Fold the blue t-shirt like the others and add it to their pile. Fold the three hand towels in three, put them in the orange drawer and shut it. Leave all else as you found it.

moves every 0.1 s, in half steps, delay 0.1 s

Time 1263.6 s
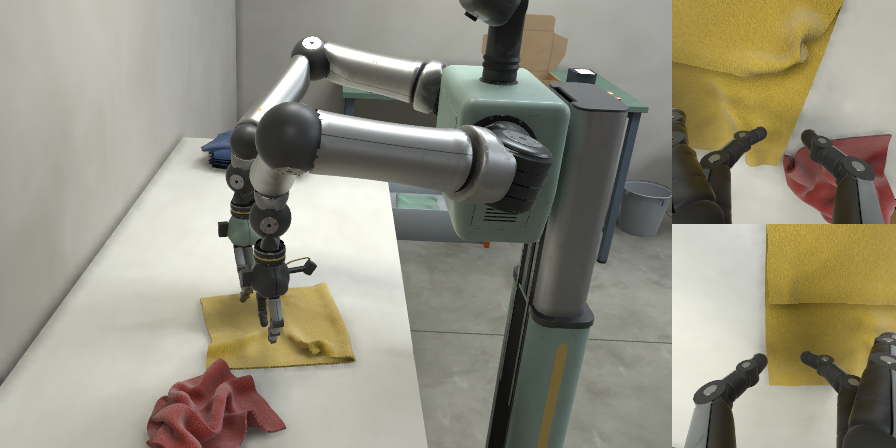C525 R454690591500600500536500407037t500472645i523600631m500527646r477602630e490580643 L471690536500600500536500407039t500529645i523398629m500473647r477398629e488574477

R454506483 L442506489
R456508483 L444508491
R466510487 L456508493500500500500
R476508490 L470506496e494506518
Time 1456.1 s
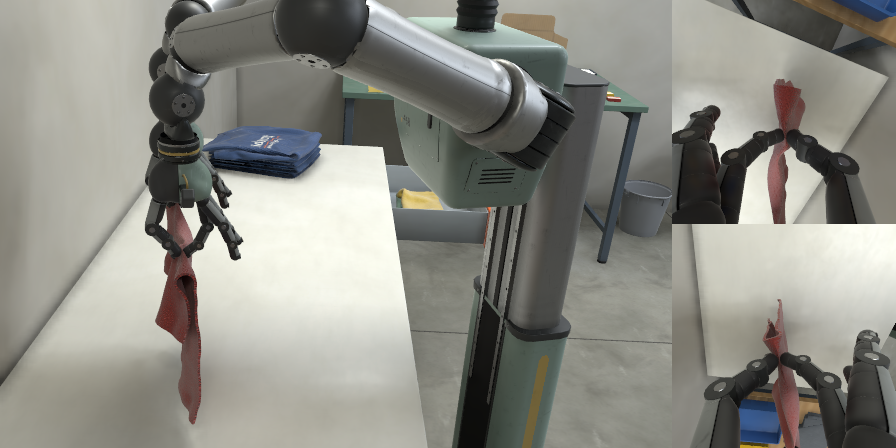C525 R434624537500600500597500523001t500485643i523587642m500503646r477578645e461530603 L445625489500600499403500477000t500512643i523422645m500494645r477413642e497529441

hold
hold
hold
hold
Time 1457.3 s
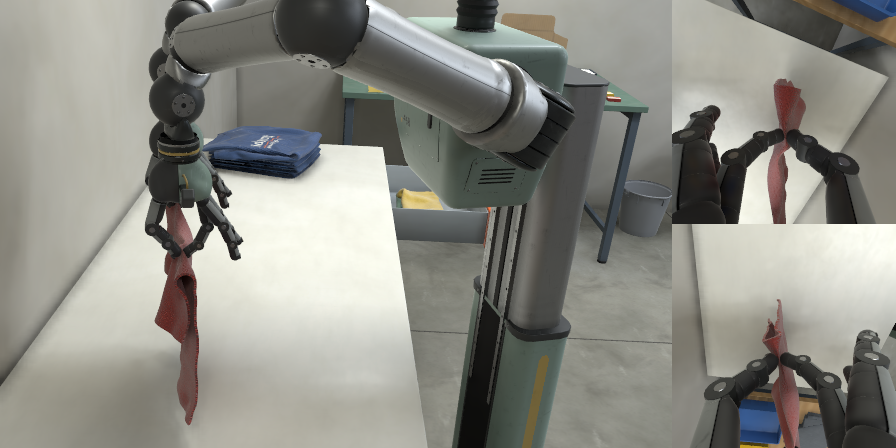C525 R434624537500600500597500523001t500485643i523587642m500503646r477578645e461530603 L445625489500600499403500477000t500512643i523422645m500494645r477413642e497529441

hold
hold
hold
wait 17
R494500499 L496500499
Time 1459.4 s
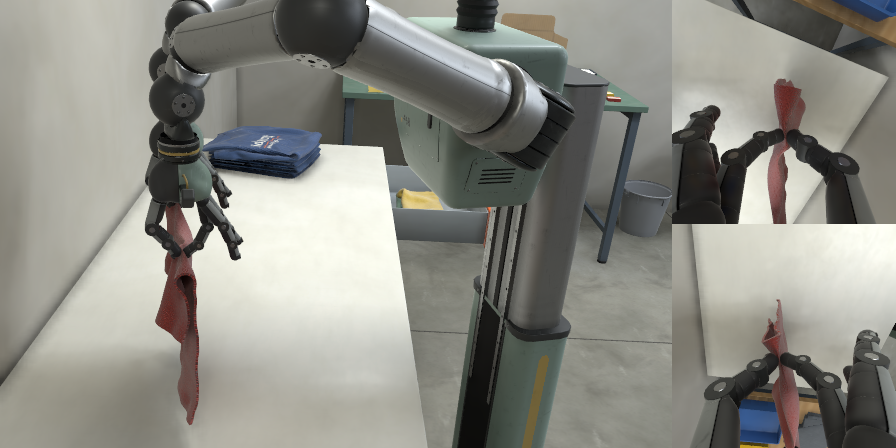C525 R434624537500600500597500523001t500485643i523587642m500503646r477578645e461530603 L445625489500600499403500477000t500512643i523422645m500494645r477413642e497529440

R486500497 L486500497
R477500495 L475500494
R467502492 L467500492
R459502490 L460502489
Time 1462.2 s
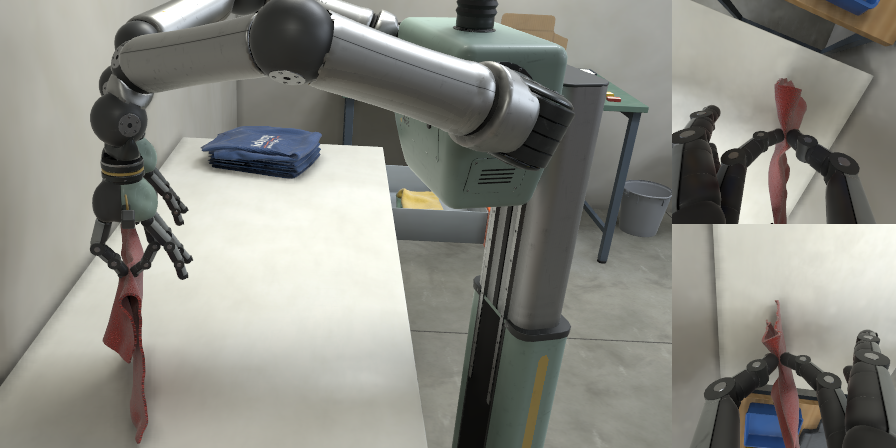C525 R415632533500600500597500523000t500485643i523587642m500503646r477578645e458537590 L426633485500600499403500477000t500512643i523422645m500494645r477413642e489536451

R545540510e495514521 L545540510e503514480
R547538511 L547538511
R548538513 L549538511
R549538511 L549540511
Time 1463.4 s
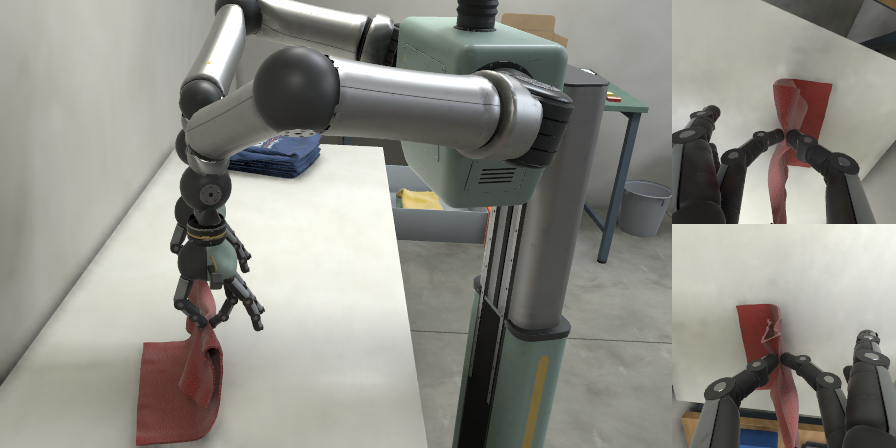C525 R444658540500600500597500523001t500485643i523587642m500503646r477578645e455549603 L455659492500600499403500477000t500512643i523422645m500494645r477413642e491549439

R546538513 L547540511e496522501
R547540511 L545540510e496526499
R545540510 L545540510e496528499
R545538510 L545538510
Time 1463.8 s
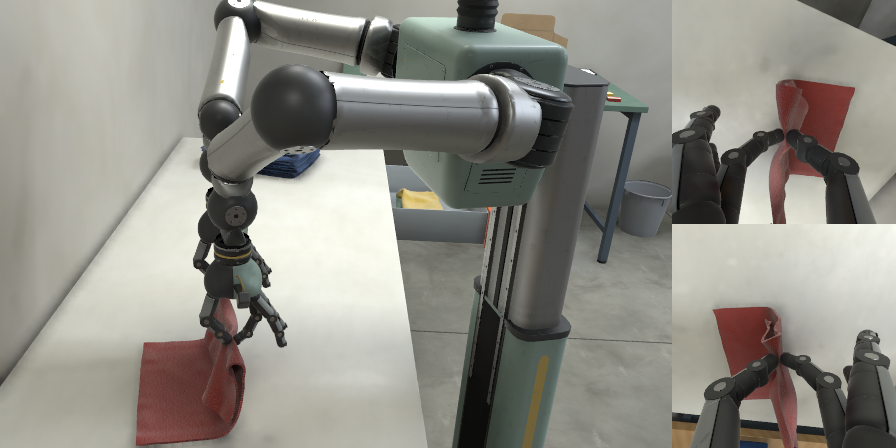C525 R455668542500600500597500523001t500485643i523587642m500503646r477578645e454556604 L466669494500600500403500477000t500512643i523422645m500494645r477413642e490555438

R545540510 L545540510
R545540510 L547540511
R545540510 L545540510
R547540511 L545540510
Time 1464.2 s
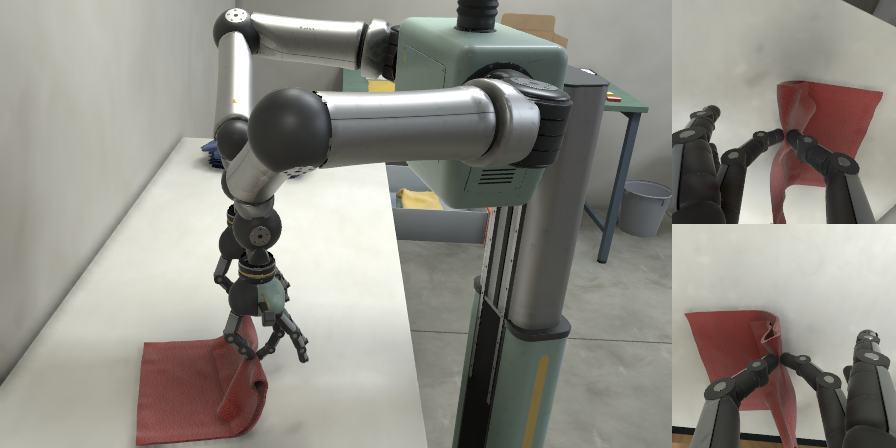C525 R464677544500600500597500523001t500485643i523587642m500503646r477578645e453562603 L475678497500600500403500477000t500512643i523422645m500494645r477413642e489562438

R547540511 L547540511
R546538513 L547538511
R547538511e501530486 L546538513
R547538511e501530488 L546538513
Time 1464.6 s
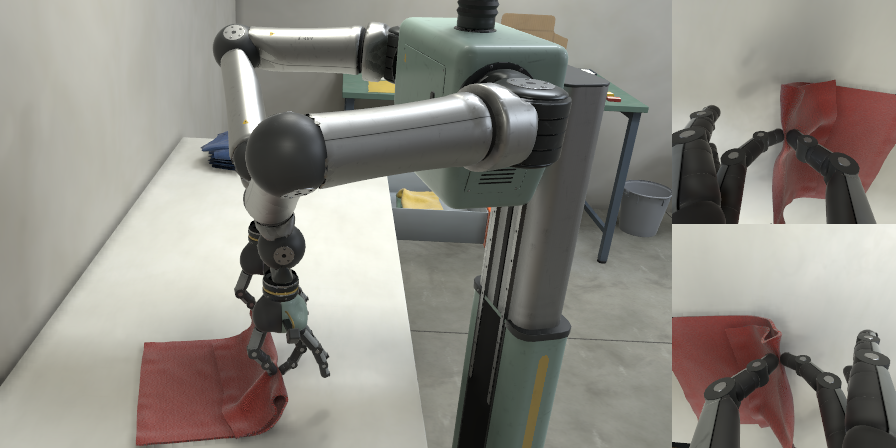C525 R472685546500600500597500523001t500485643i523587642m500503646r477578645e453568603 L483686499500600500403500477000t500512643i523422645m500494645r477413642e489568439

R541532510e504542499 L543532510
R537528509e506548510 L537526507
R529520509e506536508 L527520506
R521514507e505524503 L519514505
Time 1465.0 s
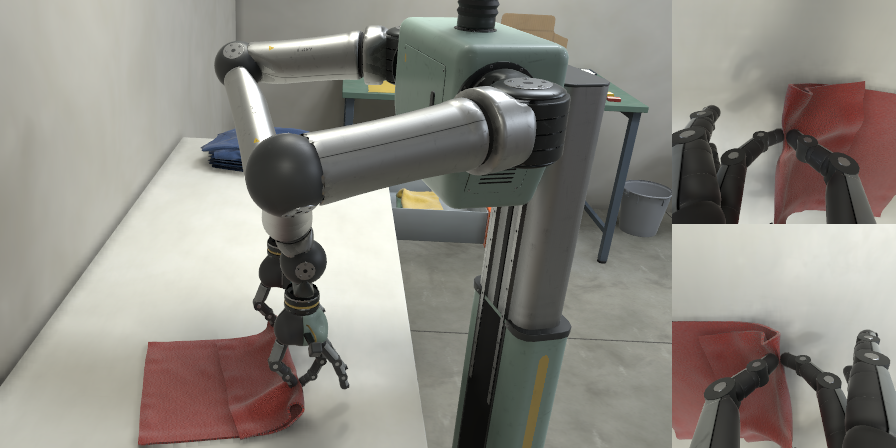C525 R481692548500600500597500523001t500485643i523587642m500503646r477578645e454576602 L492693500500600500403500477000t500512643i523422645m500494645r477413642e488574441

R512506503 L512506503
L504502501
hold
hold
hold
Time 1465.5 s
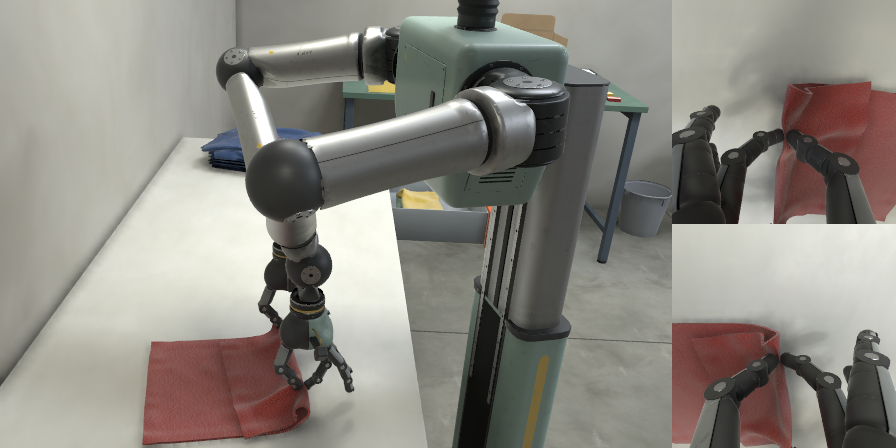C525 R482693549500600499597500523001t500485643i523587642m500503646r477578645e454579603 L493694501500600500403500477000t500512643i523422645m500494645r477413642e488577442

hold
R510508502 L510506502
R518516504 L519516505e505526497
R525524506502500500500 L526524504e512544493
R526526504 L524526504
R522526503 L522526503
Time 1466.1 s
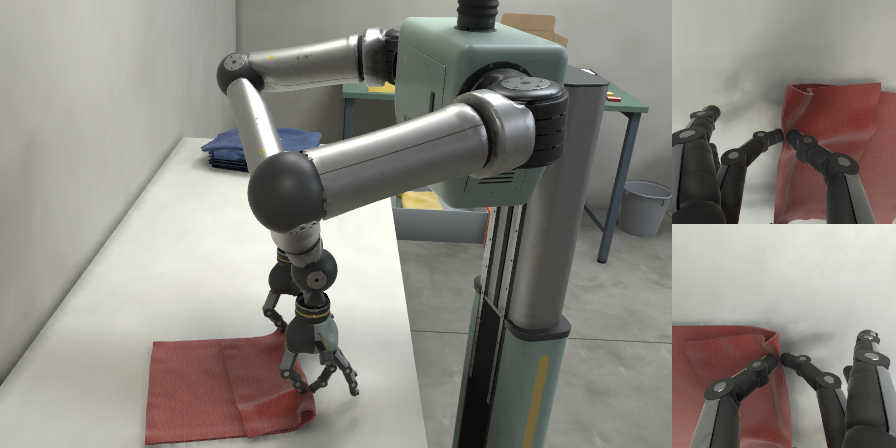C525 R485697550500600500597500523001t500485643i523587642m500503646r477578645e455582602 L496697502500600500403500477000t500512643i523422645m500494645r477413642e489582442

R518522504e508532508 L518522504
R511512505 L512512503
hold
hold
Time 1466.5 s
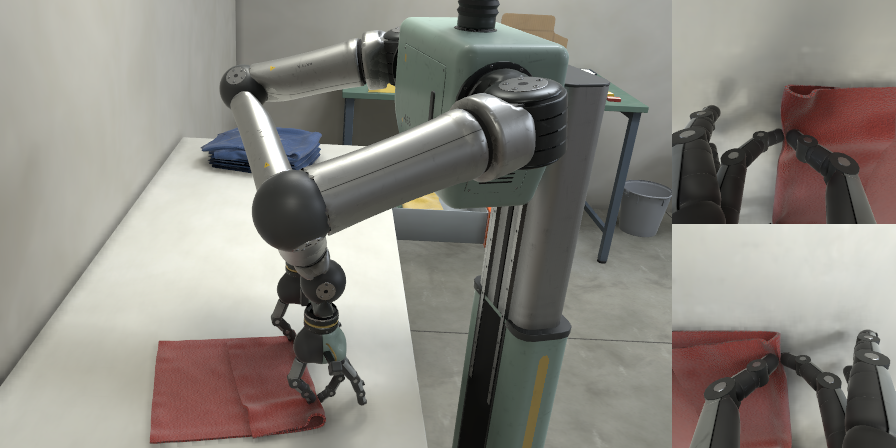C525 R489701550500600500597500522001t500485643i523587642m500503646r477578645e456588602 L500702502500600500403500477000t500512643i523422645m500494645r477413642e490586442

L502500500
hold
hold
hold
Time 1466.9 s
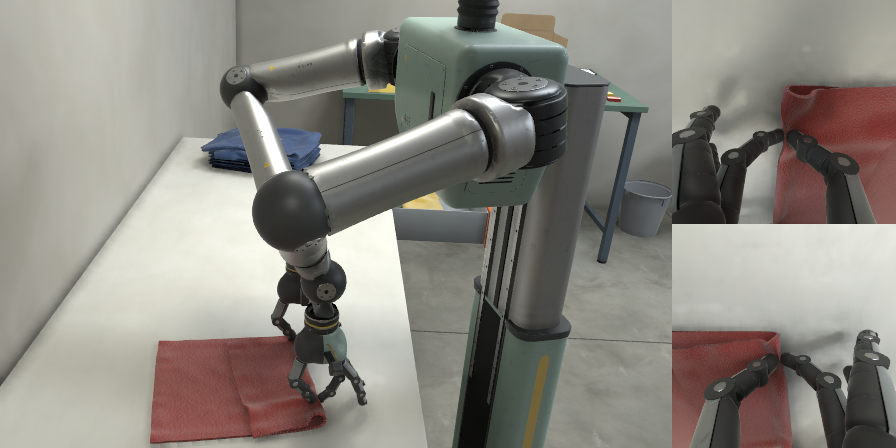C525 R489701550500600500597500522001t500485643i523587642m500503646r477578645e456588602 L500702502500600500403500477000t500512643i523422645m500494645r477413642e490586443

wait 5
R506500501i500503498 L506498501
R508500502t500517492i500504497m500472480r500504498 L508498502t500484491i500495498m500526483r500496497
R510500502t500502498i500508494m500497494r500515492 L510500502t500500498i500485492m500504495r500492494
R510498502t500489502i500514489m500519500r500523486 L512500503t500514501i500482489m500484501r500486489
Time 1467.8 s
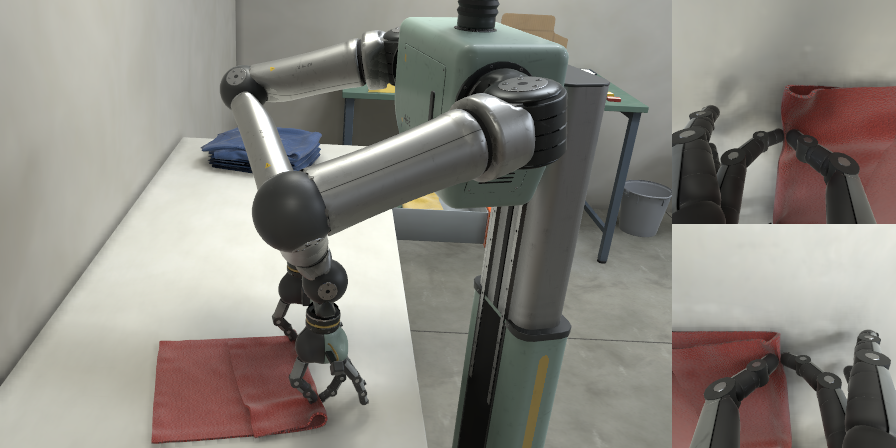C525 R490702550500600500597500522002t500485643i523588641m500504646r477582643e456588602 L501702503500600500403500477001t500512643i523417643m500493645r477413641e490587443

R512498501t500486502m500524500r500518489 L512500503t500517502i500483488m500479502r500486489
R510500500t500483503m500526501r500512491 L510500502t500519503i500487490m500477503
R510500502t500491501m500513501 L510498502t500510501i500492494m500488501r500493494
R510498502t500497500i500506495m500504500 L510498502m500496500r500494495
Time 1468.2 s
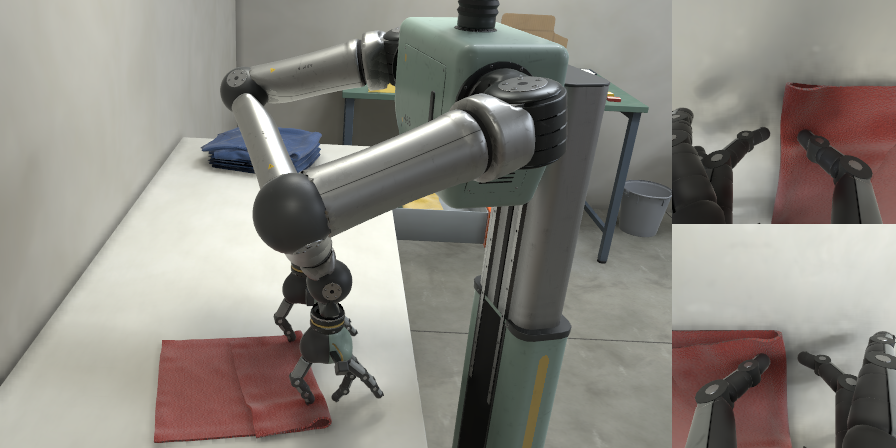C525 R492702551500600500597500523039t500471645i523597634m500528646r477601630e456589602 L503702503500600500403500477039t500528645i523399631m500472647r477403634e490588443

R510498502 L508500502i500498499m500501500r500494495
R508500502 L508500500r500496496
R506500501m500499500 Lt500499500r500497497
L504500501
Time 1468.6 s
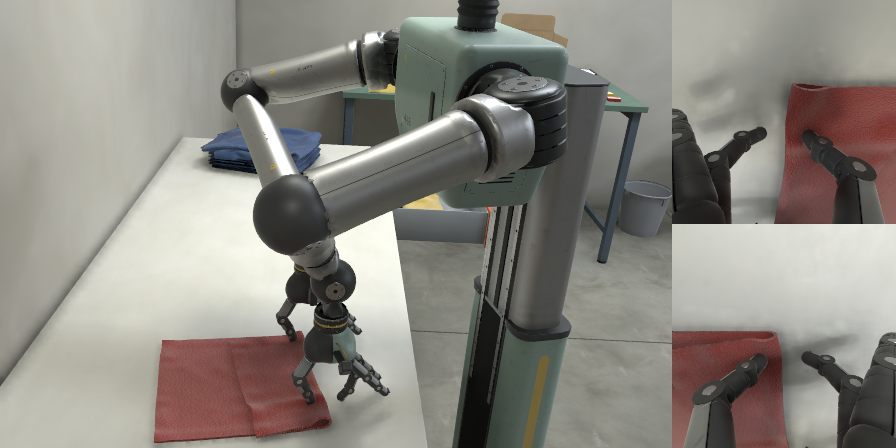C525 R493702551500600500597500522039t500471645i523602630m500528646r477602630e456590602 L504702503500600500403500477039t500529645i523398630m500473647r477399630e490588443

Li500499499
hold
R502498500 L502496500
R502490500500502500500 L502490499
R502482500500504500500 L503482497500496500500
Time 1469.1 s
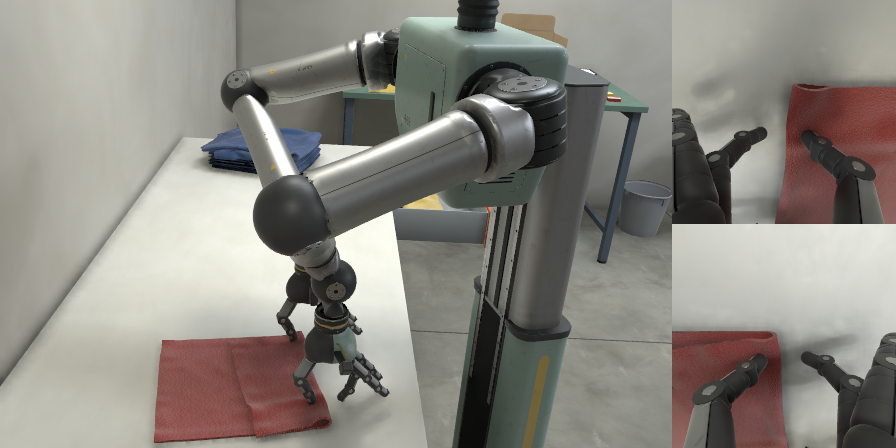C525 R493701551500600500597500522038t500471645i523602629m500527646r477602630e456589602 L504702503500600500403500477038t500528645i523399630m500473647r477397629e490588443

R500472500500508502500 L503472497500494500500
R498466501500512502500 L501464494500492500500
R495466503500516500500 L497464493500490500500
R491472502500520500500 L493470494500486500500
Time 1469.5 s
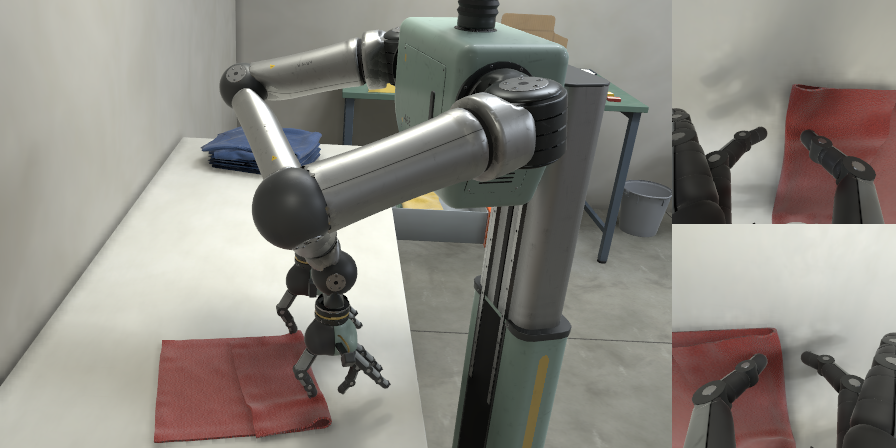C525 R493696551500600500599500517038t500471645i523602629m500527646r477602630e456587603 L504697502500600500404500473038t500528645i523399630m500473647r477397629e490585441

R484478500500526500500 L486476491500478500500
R475482500500534500500 L478482487500472500500
R464484498500538500500e498480516 L467484484500470502500
R455486498500536500500 L460486478500470502500
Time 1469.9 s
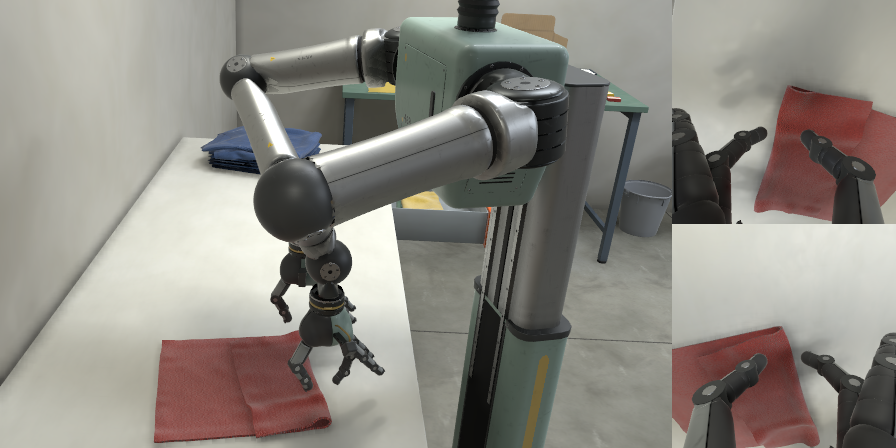C525 R489691552500600500600500497038t500471645i523602629m500527646r477602630e455583606 L501692500500600500409500459038t500528645i523399630m500473647r477397629e491581438

R448488496500536500500 L452488477500470500500
R442490495500536500500 L449488474500470500500e509480479
R438490494500536500500 L445488473500470500500e508480481
R438492492500536500500 L443490472500470500500e508484483
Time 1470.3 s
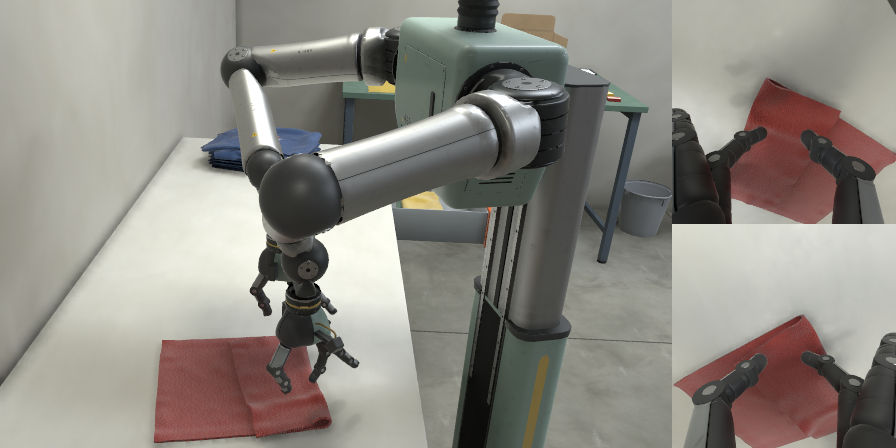C525 R477689551500600500595500470038t500471645i523602629m500527646r477602630e455580610 L490689495500600500421500439038t500528645i523399630m500473647r477397629e493577433

R437492489500538500500 L441492472500470500500
R439494490500538500500 L443494472500470502500
R441494490500536502500 L445494473500470502500
R448498492501534502500 L450496476500472500500
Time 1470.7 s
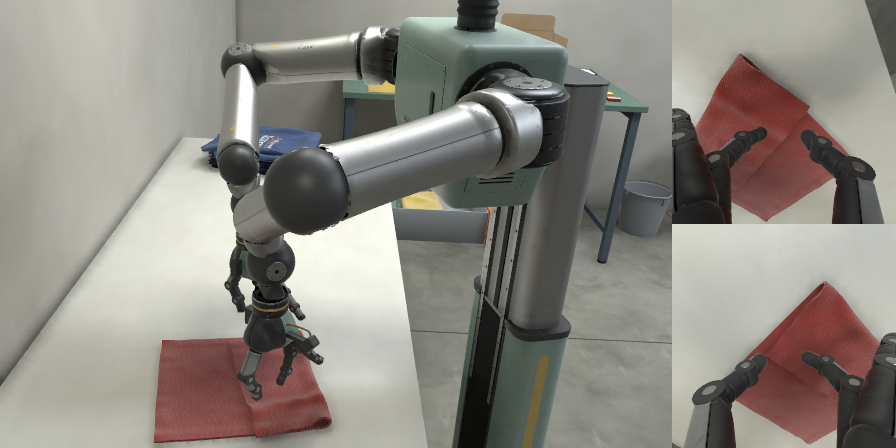C525 R463687549501600500583499444038t500471645i523602629m500527646r477602630e456578612 L477688489500600500437500423038t500528645i523399630m500473647r477397629e495575430

R453500491502534500500 L451498480500472500500
R453502489500534500500 L453502483500474502500
R453502489500534502500 L452502487500474502500
R455504490500532502500e498504483 L453504491500474500500
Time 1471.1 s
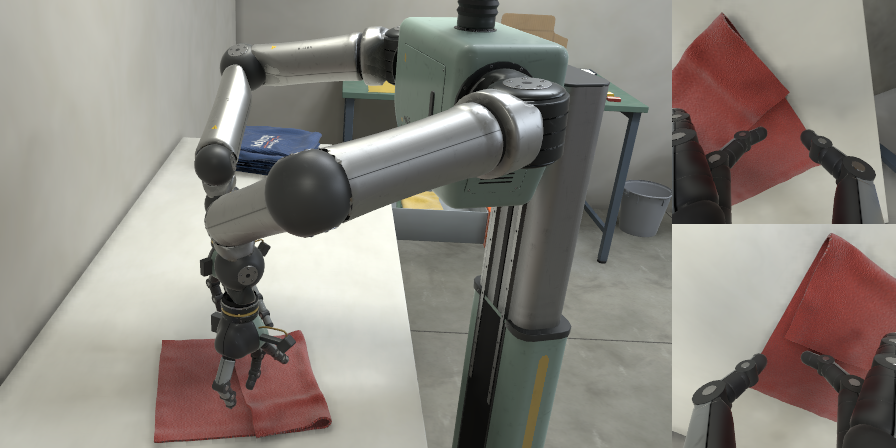C525 R450688546500600500563500423038t500471645i523602629m500527646r477602630e455579609 L464688485500600500456500410038t500528645i523399630m500473647r477397629e494576430

R455506490500532502500e497502479 L450506493500474500500
R453508489500532502500 L449508496500474502500
R456510488500532500500 L449510498501474502500
R456510488500534500500 L447510500500474502500e482512535
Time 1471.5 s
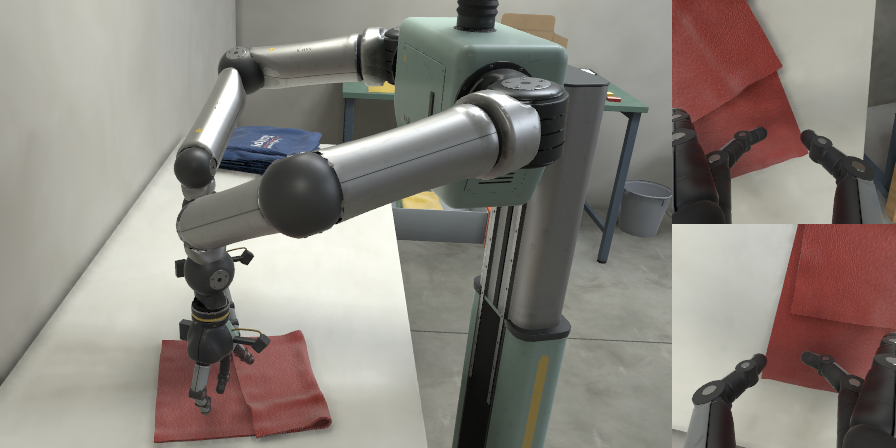C525 R440690544500600500543500410038t500471645i523602629m500527646r477602630e455581605 L453690484500600500475500403038t500528645i523399630m500473647r477397629e492578435

R458512488500534500500 L447512500500474502500e481510539
R460514489500532502500 L446514502500474502500
R461514489500530502500 L452516503500476500500
R468514488500526502500 L458512505500478500500
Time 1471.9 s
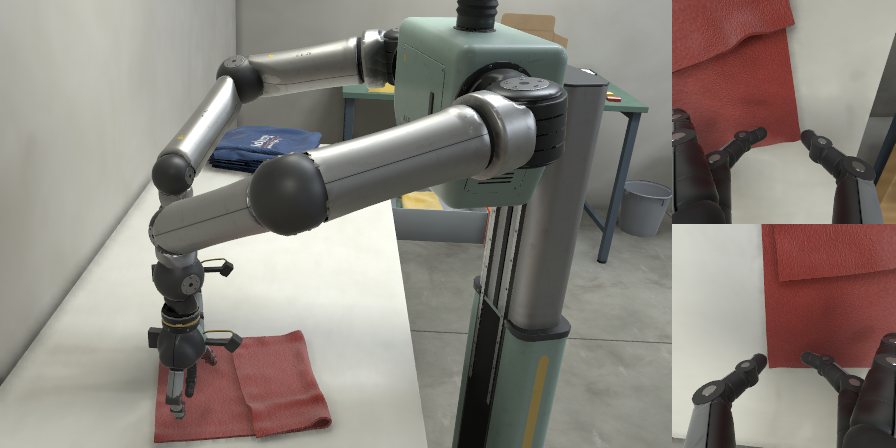C525 R431692542500600500522500402038t500471645i523602629m500527646r477602630e455583601 L442692484500600500492500400038t500528645i523399630m500473647r477397629e489580441

R475510492500520502500 L469508503500484502500
R485506494500512500500 L479506501500490502500
R494502499500506500500 L492502500
L500500502
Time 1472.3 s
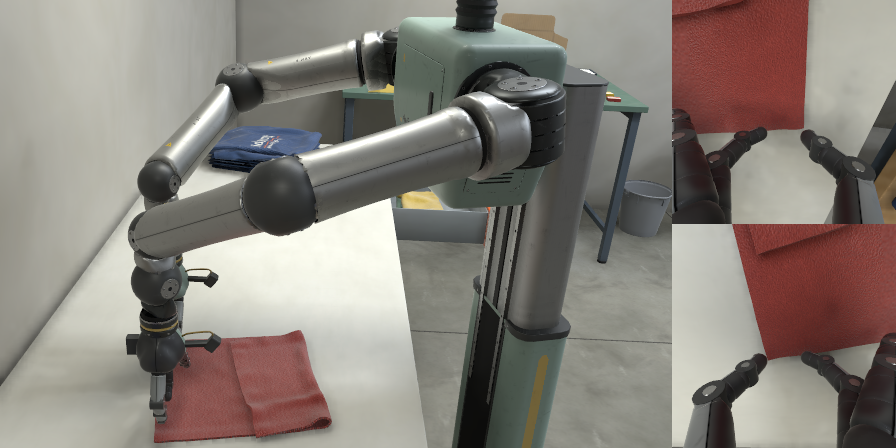C525 R425695540500600500506500400038t500471645i523602629m500527646r477602630e455586596 L434695484500600500505500400038t500528645i523399630m500473647r477397629e487584448

hold
hold
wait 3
R502496500
hold
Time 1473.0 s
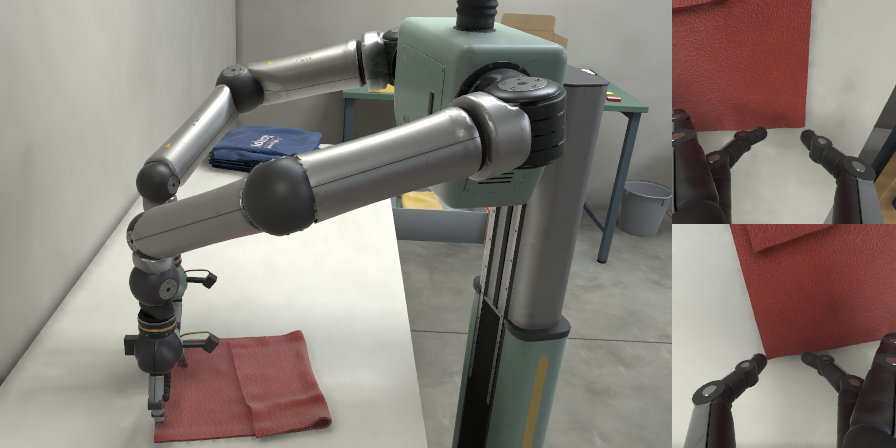C525 R425695540500600500506500400038t500471645i523602629m500527646r477602630e455586596 L434695485500600499505499400038t500528645i523399630m500473647r477397629e487584448

hold
hold
R499502498 L502502500500498500500
R497506497500498500500 L501506502500496500500
R495510495500496500500 L501512504500496500500
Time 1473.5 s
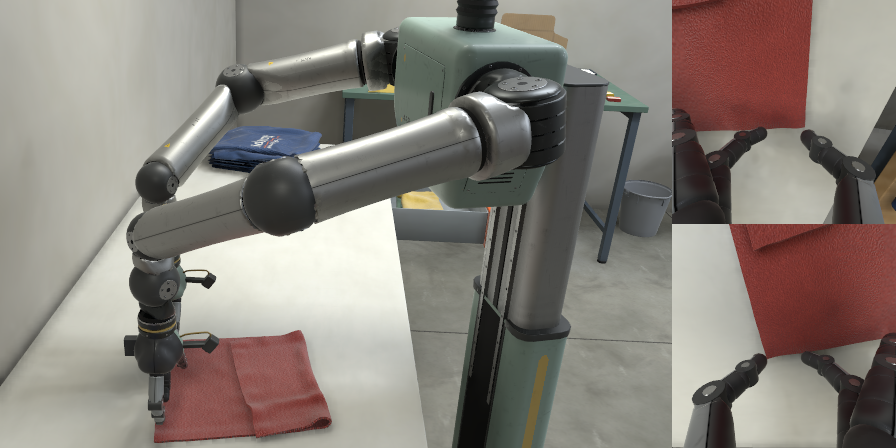C525 R424696539500600500506500400038t500471645i523602629m500527646r477602630e455587595 L434696485500600499507499400038t500528645i523399630m500473647r477397629e487584449

R493512494 L501516502500496500500
R493516496500496502500 L503516503500496500500
R495516497500494502500 L503516503500496500500
R498516500 L501516502
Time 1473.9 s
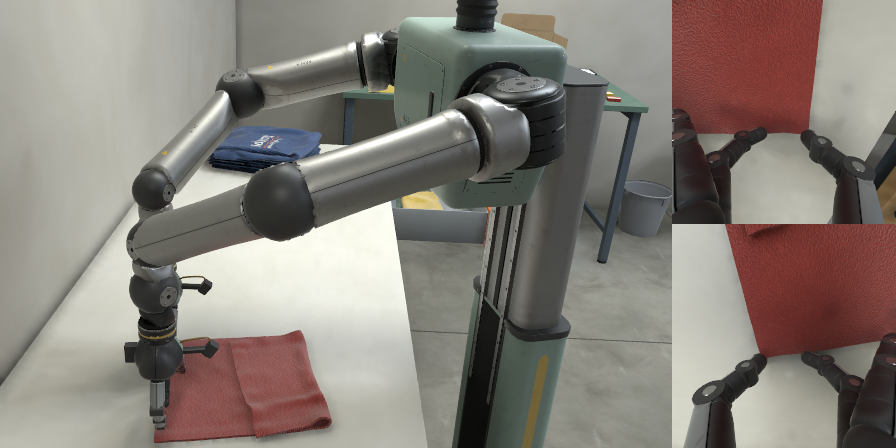C525 R422700538500600500510500400038t500471645i523602629m500527646r477602630e456589592 L434700485500600500510500400038t500528645i523399630m500473647r477397629e487587451

R502516500500498500500 L502518500500498502500
R504518501 L502518500
R502516500 L502516499
R502512500 L502512500
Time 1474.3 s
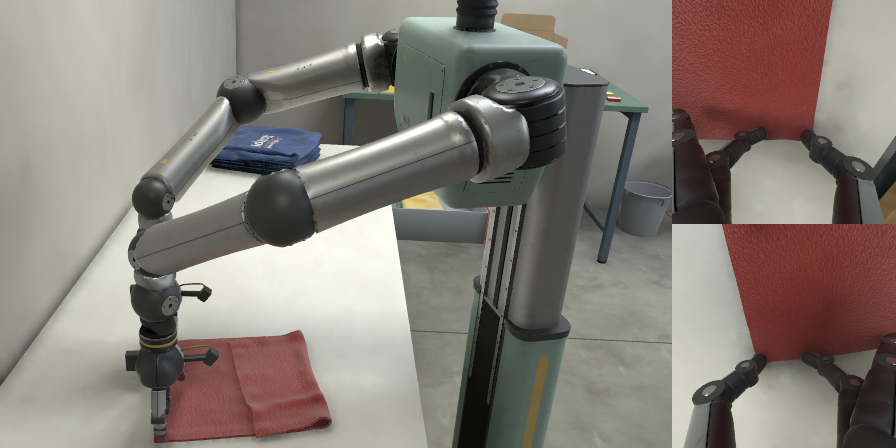C525 R422704538500600500511500401038t500471645i523602629m500527646r477602630e456591591 L434704485500600499511499401038t500528645i523399630m500473647r477397629e487590453

R502508500 L504508501
R502506500
Rm500500501
Rt500500501 L502504499
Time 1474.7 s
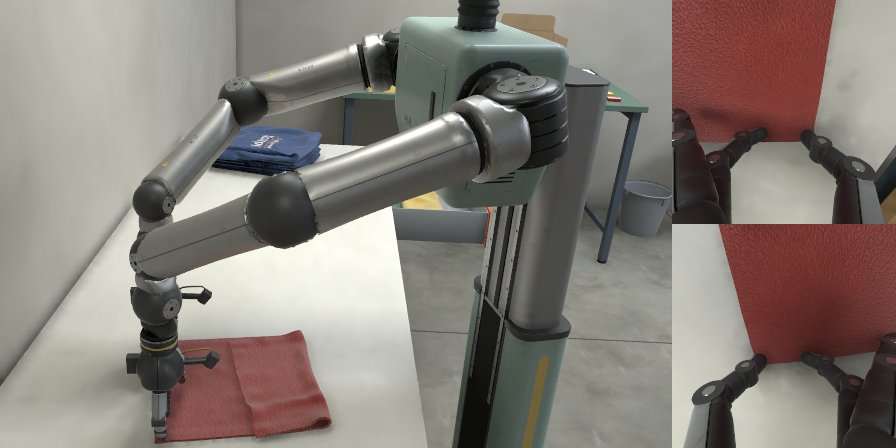C525 R422704538500600500511500401038t500471644i523602629m500527646r477602630e457592590 L434705486499600500511500401037t500528645i523399630m500474646r477397629e487591453

Lt500501501
Rt500505499i500499501m500493498r500499500 Lt500499501m500501501
R502506500t500515496i500497503m500479494r500497503 L502504500t500496500m500504500
R502506499t500524492i500494505m500466486r500494505 L501504502t500495500
R505506497t500526489i500492506m500464482r500494505 L501504502t500495500m500505500
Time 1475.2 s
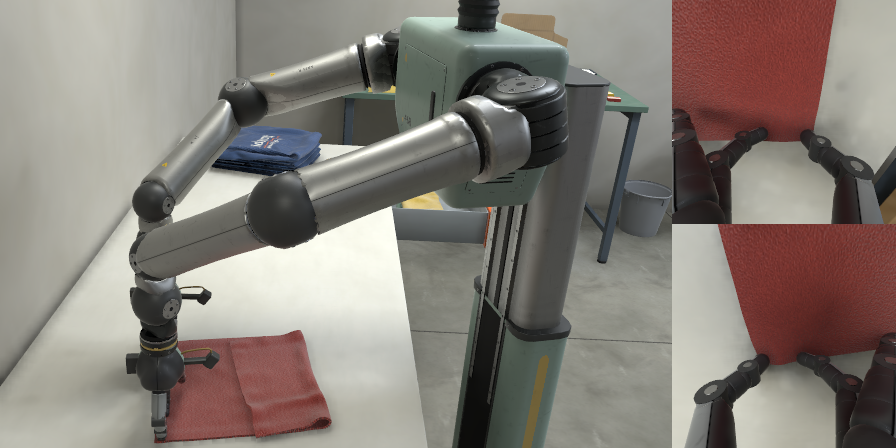C525 R422704538500600500511500401022t500477643i523601631m500517644r477601631e457592590 L434705486499600500511500401035t500527645i523399630m500475646r477397629e487591453

R505502497t500522491i500493505m500474486r500494505 L503504503t500495500
R502500499t500518493i500494505m500479489r500494505 L503504503t500495500m500504501
R502500499i500493504r500493505 L503504503t500495500
R503500497t500518492i500493504m500478488 L503504503t500495500m500504500
